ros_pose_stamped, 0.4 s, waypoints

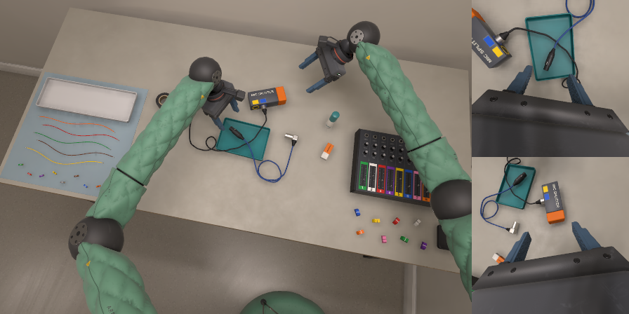R 992 -4 922, -13 60 -79, 98 20 0, 82. L 864 254 888, -20 -28 -94, -82 58 0, 70. Camera 423 225 1843, 31 0 -95, 0 -100 0
right_pose: {position: {x: 0.9923, y: -0.0039, z: 0.9222}, orientation: {x: -0.597, y: -0.732, z: -0.206, w: 0.254}}
right_gripper: {position: 0.0817}
left_pose: {position: {x: 0.8641, y: 0.2542, z: 0.8883}, orientation: {x: 0.454, y: -0.874, z: 0.078, w: 0.153}}
left_gripper: {position: 0.0695}

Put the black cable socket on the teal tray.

right_pose: {position: {x: 0.9925, y: -0.0040, z: 0.9221}, orientation: {x: -0.597, y: -0.733, z: -0.206, w: 0.254}}
left_pose: {position: {x: 0.8720, y: 0.2643, z: 0.9393}, orientation: {x: 0.454, y: -0.874, z: 0.078, w: 0.154}}
